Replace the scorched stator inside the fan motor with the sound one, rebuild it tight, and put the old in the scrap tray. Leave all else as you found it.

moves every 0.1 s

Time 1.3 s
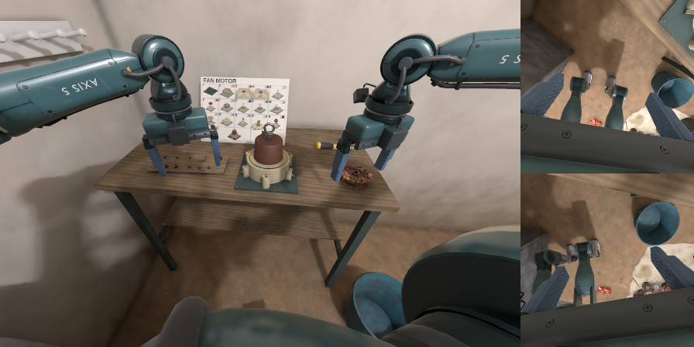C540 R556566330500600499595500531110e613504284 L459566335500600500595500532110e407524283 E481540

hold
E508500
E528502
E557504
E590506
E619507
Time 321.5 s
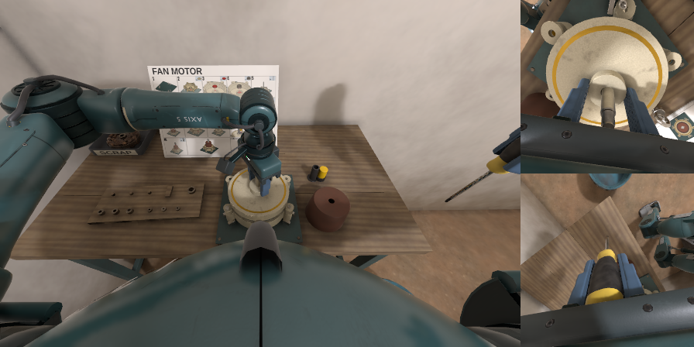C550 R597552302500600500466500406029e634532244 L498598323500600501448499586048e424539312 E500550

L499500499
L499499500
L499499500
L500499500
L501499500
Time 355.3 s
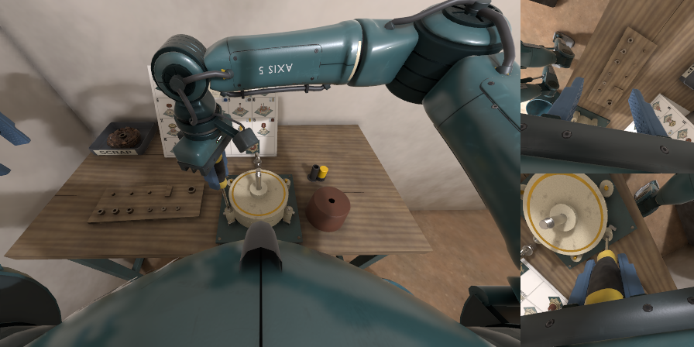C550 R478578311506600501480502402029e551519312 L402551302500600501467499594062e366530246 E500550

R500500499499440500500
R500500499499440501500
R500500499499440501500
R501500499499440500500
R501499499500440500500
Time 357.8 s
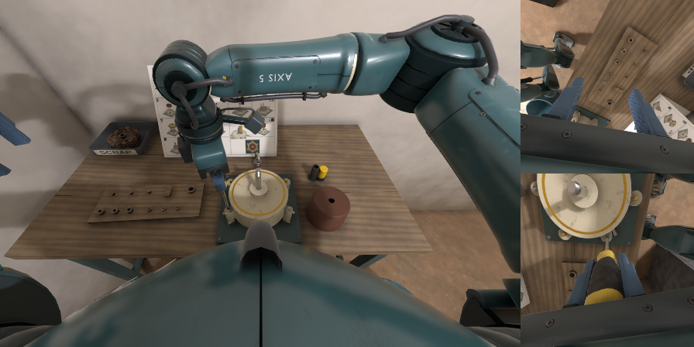C550 R478579311505600501533500406029e551522313 L402551302500600501467499594062e365530246 E500550

R500503501501561499500
R501503501501561500500
R501503501500561500500
R501503501500561500500
R501503500500561499500
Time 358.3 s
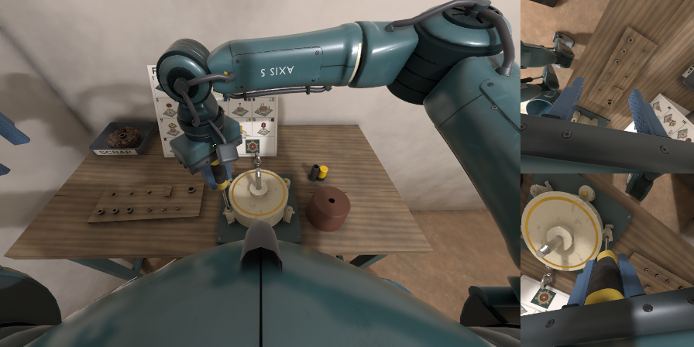C550 R478579311504600499432502426029e552519312 L402551302500600501467499594062e366530246 E500550

R500503500501561499500
R501503500501561499500
R501503500500561500500
R501503500500561500500
R500503499500561500500
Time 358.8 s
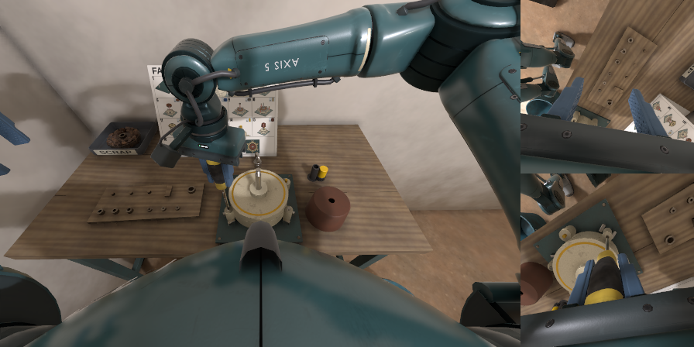C550 R479579311503600499403503525029e553514311 L402551302500600501467499594062e366530246 E500550

R500503499500557499500
R500503499500537500500
R500503500500515500500
hold
hold
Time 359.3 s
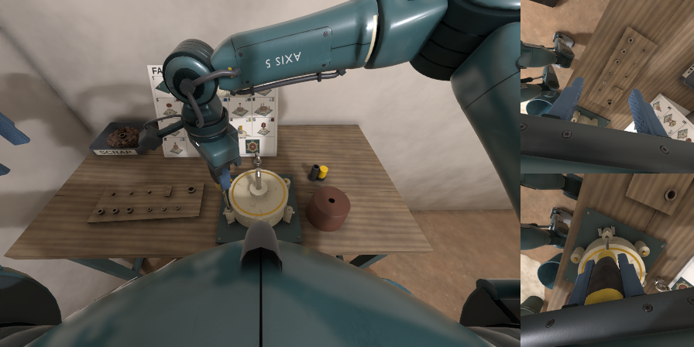C550 R479579311502600500438501579029e553510310 L402551302500600501467499594062e366530246 E500550

R499499500
R499495499500497500500
R499495500500477500500
R500497500499454501500
R500500501499442501500
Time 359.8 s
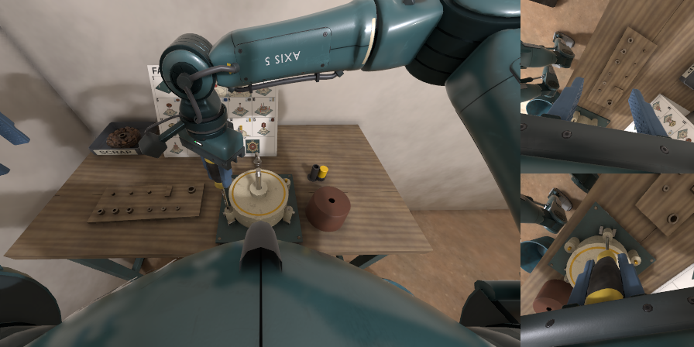C550 R479578311502600499416502555029e553512310 L402551302500600501467499594062e366530246 E500550

R500500501500440500500
R499500500500440500500
R499499500500440500500
R499500500499440500500
R499500499499440500500
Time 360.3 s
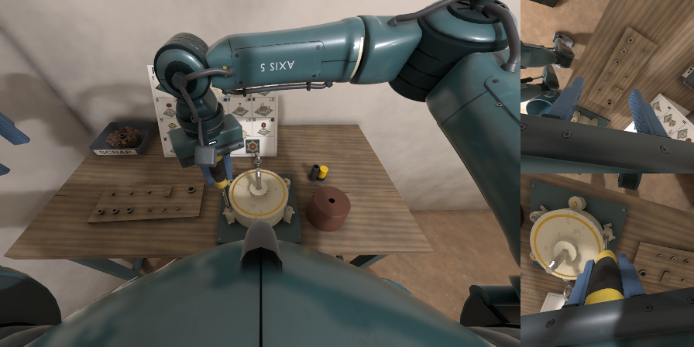C550 R478578311505600499418503443029e552518312 L402551302500600501467499594062e366530246 E500550

R499500499499440501500
R500500499500440501500
R500500499500440500500
R500500499499440500500
R500500499499440500500e500504501
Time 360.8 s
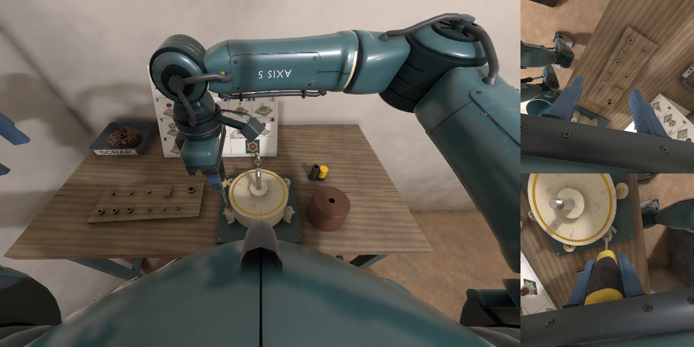C550 R478578311505600501512500401029e551522313 L402551302500600501467499594062e366530246 E500550

R500500499499440500500
R500499499499440500500
R500500499499440500500
R501500500499440501500
R501500500499440501500
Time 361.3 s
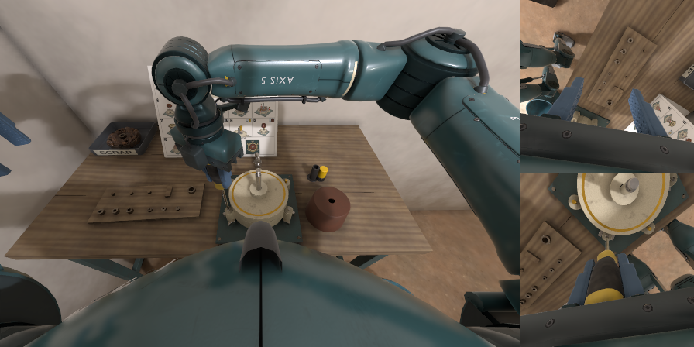C550 R478578310504600502589497454029e552526313 L402551302500600501467499594062e366530246 E500550

R501499500500440500500
R501500499500440500500
R501500500499440500500
R501500500499444500500
R500501500500464500500
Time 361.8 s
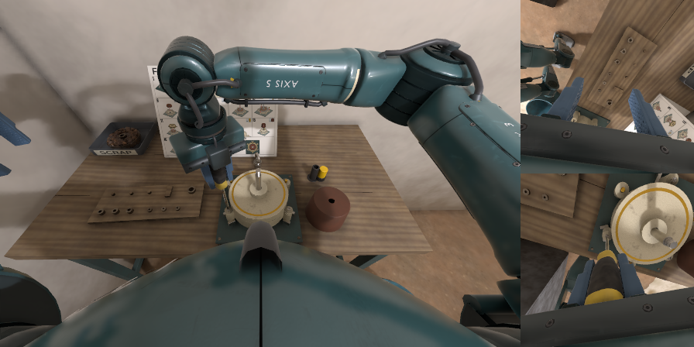C550 R478578310502600502579497561029e553529314 L402551302500600501467499594062e366530246 E500550

R500504500500486500500
R500505500
R500505500500504500500
R500503499500522500500
R499502500500543500500
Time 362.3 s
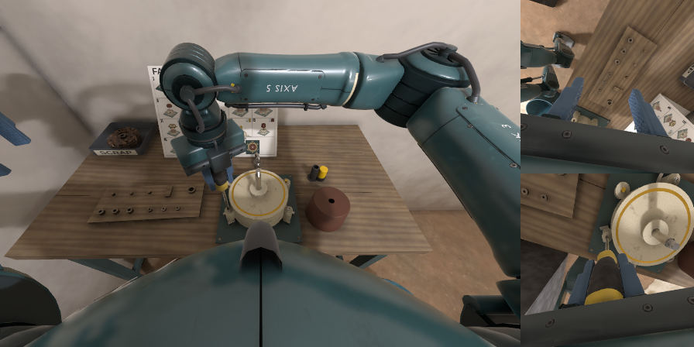C550 R478579310502600503583497556029e553529314 L402551302500600501467499594062e366530246 E500550

R499502500500554500500
R499502500500557500500
R499503500501557500500
R499503500501558500500e498493499
R499503500500558500500
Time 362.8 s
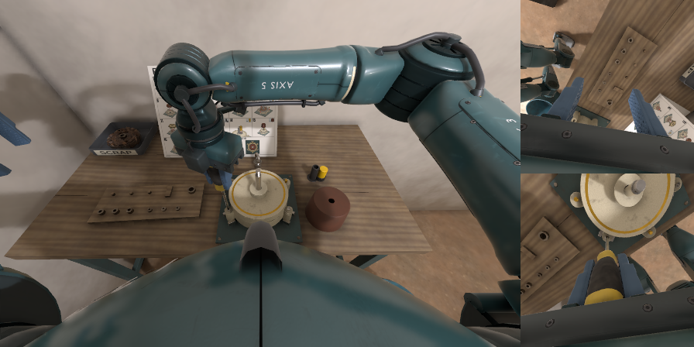C550 R478579310504600503587498451029e552527314 L402551302500600501467499594062e366530246 E500550

R500503501500557500500
R500503501500557499500
R500503501500558499500
R500503501501558499500
R500503500501557499500
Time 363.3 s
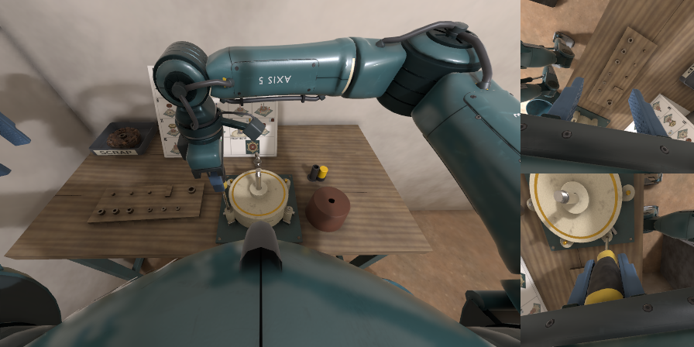C550 R478579311505600501504501400029e551524313 L402551302500600501467499594062e366530246 E500550

R500503501501557499500
R501503501500557500500
R501503501500558500500
R501503500501558499500
R500503500500557499500
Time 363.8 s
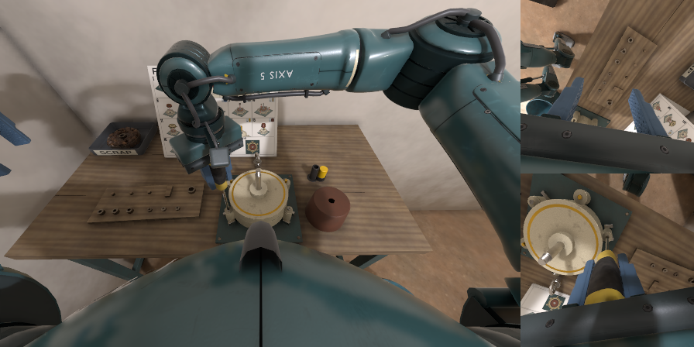C550 R478579311504600499417503444029e552521313 L402551302500600501467499594062e366530246 E500550

R501503500500557499500
R501503500500557500500
R501503499500554500500
R500503499500535500500
R500503500500514500500
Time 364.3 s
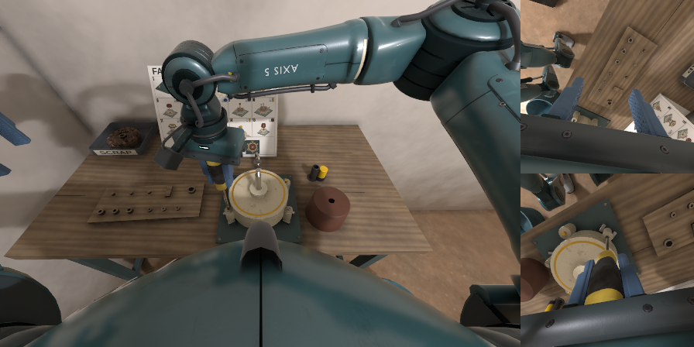C550 R479579311503600499402503521029e553518312 L402551302500600501467499594062e365530246 E500550

hold
hold
R500503499500515500500
R499503499500530500500
R499503499500536500500
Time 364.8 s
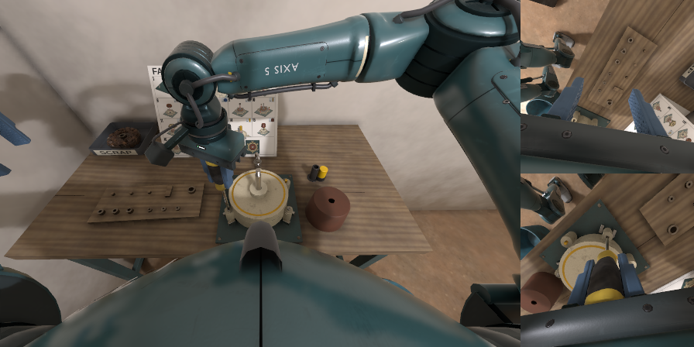C550 R479579311503600499411503546029e553516312 L402551302500600501467499594062e365530246 E500550

R499503499500537500500
R499503499500537501500
R499503499500537501500
R499503499500537501500
R499503499500535501500
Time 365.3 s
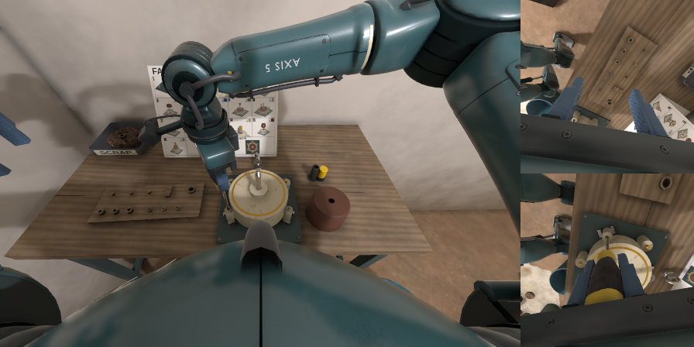C550 R479580311502600501458500591029e553513311 L402551302500600501467499594062e365530246 E500550

R499503499499522501500
R499503499499509501500
hold
hold
R499503499499495501500
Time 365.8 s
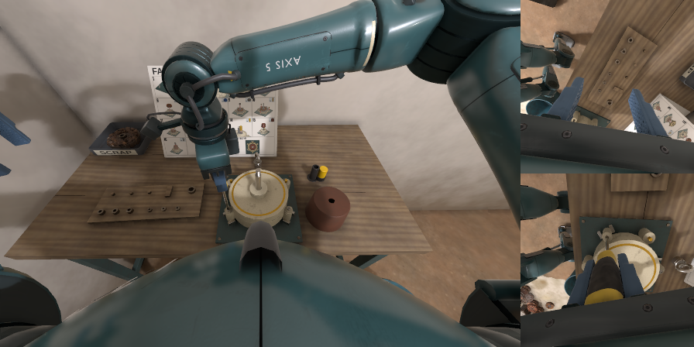C550 R479580311502600501470500595029e553511310 L402551302500600501467499594062e365530246 E500550

R499503499499491501500
R499499499499493501500
R499495500499494501500
R499495500499478501500
R500497500499458501500
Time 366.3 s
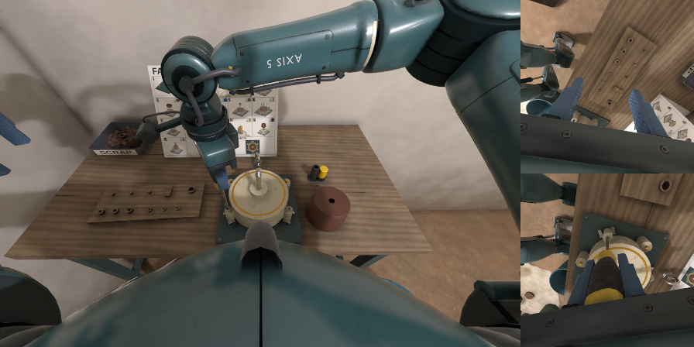C550 R478578311501600500444501583029e554512310 L402551302500600501467499594062e366530246 E500550

R500499501499448500500
R500500501499446500500
R499500501500446500500
R499500501500446501500
R499499500500446500500
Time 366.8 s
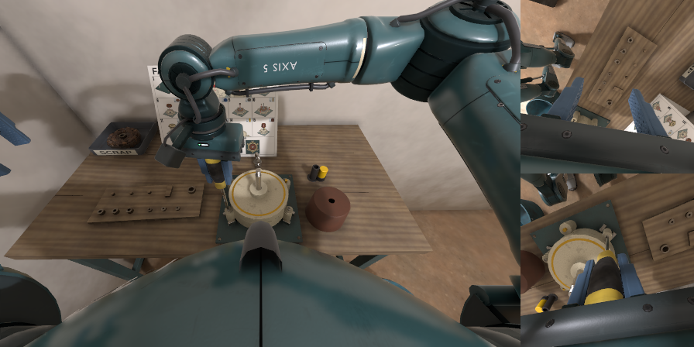C550 R478578311503600498400503501029e553518312 L402551302500600501467499594062e366530246 E500550

R500500500500445500500
R499500500499445500500
R499500499499446500500
R499500499499446501500
R500500499500445501500
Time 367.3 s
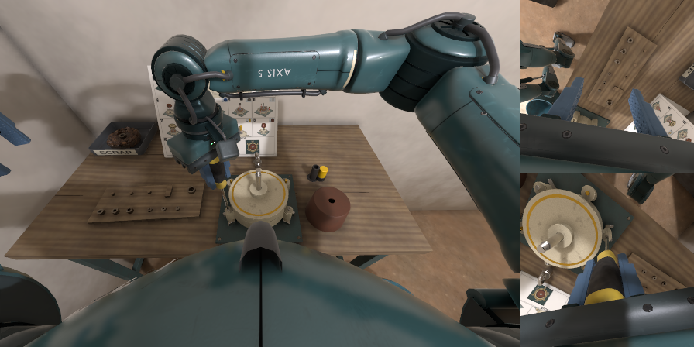C550 R478578311505600499444502417029e551522313 L402551302500600501467499594062e366530246 E500550

R500500499500445500500
R500499499500446500500
R500499499499446500500
R500500500499449500500
R500502500499467500500
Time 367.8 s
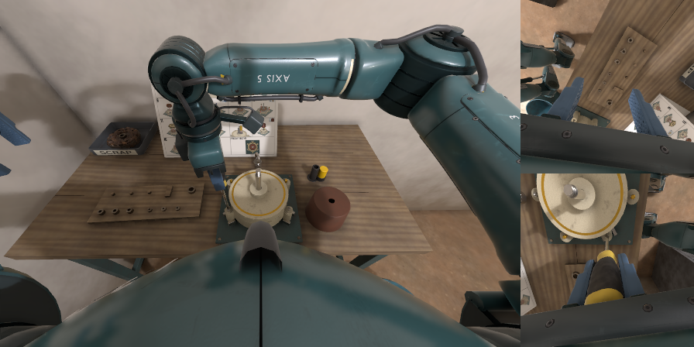C550 R478578310506600502534500406029e551525313 L402551302500600501467499594062e366530246 E500550

R500504499
R500505500500498500500
R500505500500503500500
R500503500500519500500
R500502500500536500500
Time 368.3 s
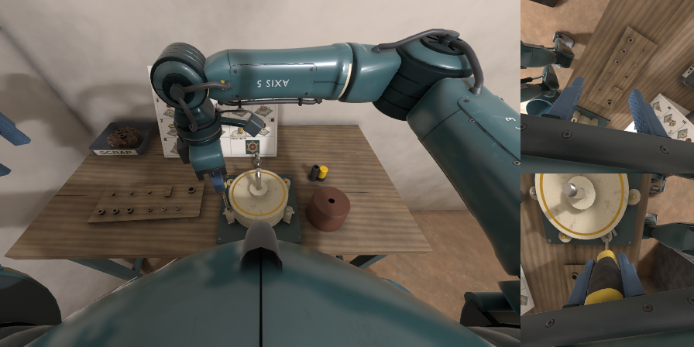C550 R478579311506600502522500402029e551526313 L402551302500600501467499594062e366530246 E500550

R500503501500544500500
R500503501500546500500
R500503501500547500500
R500503500500547500500e501493499
R500503500500547500500
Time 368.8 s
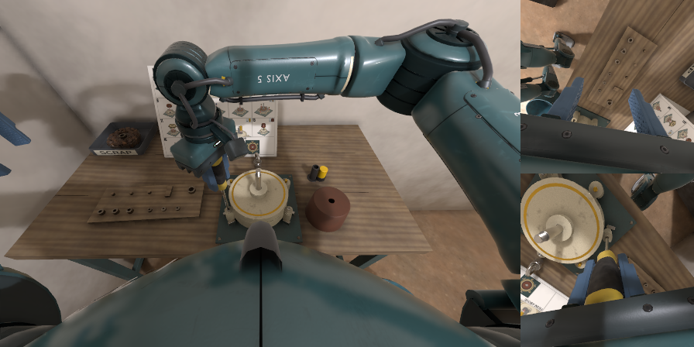C550 R478579311505600499444503417029e551524313 L402551302500600501467499594062e366530246 E500550

R501503500500547500500
R501503500500547500500
R500503500500544500500
R500503499500529500500
R500503499500513500500
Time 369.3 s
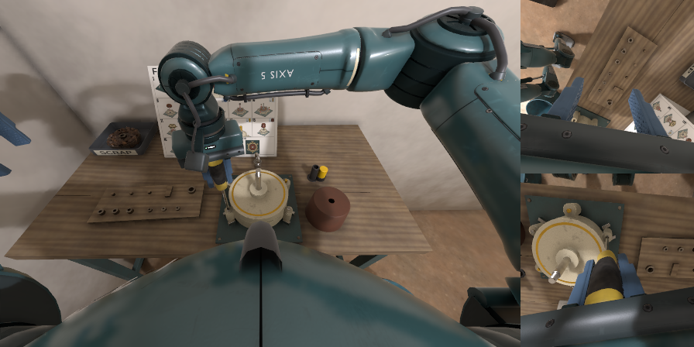C550 R478580311504600499405503468029e552521313 L402551302500600501467499594062e366530246 E500550

hold
hold
R500503500499520500500
R500503500499539500500
R500503499500548500500
